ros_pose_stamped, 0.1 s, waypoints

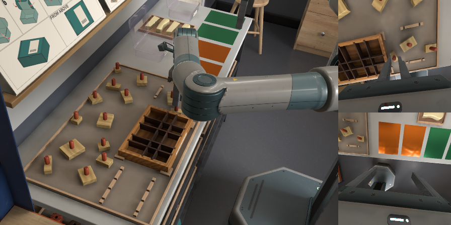R 482 -202 261, 0 0 -100, 0 -100 0, 128. L 586 196 76, 0 0 -100, 0 -100 0, 25. Base. Camera 251 1202 953, 25 -70 -66, -91 -40 8
right_pose: {position: {x: 0.4819, y: -0.2023, z: 0.2610}, orientation: {x: 1.000, y: 0.000, z: -0.001, w: 0.000}}
right_gripper: {position: 0.1280}
left_pose: {position: {x: 0.5858, y: 0.1959, z: 0.0756}, orientation: {x: 1.000, y: -0.002, z: 0.002, w: 0.001}}
left_gripper: {position: 0.0251}
base: {forward: 0.0000, left: 0.0000, turn_left: 0.000}

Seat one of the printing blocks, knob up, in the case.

right_pose: {position: {x: 0.4820, y: -0.2021, z: 0.2610}, orientation: {x: 1.000, y: 0.000, z: -0.001, w: 0.000}}
left_pose: {position: {x: 0.5857, y: 0.1952, z: 0.0660}, orientation: {x: 1.000, y: 0.000, z: 0.001, w: 0.000}}
base: {forward: 0.0000, left: 0.0001, turn_left: -0.001}
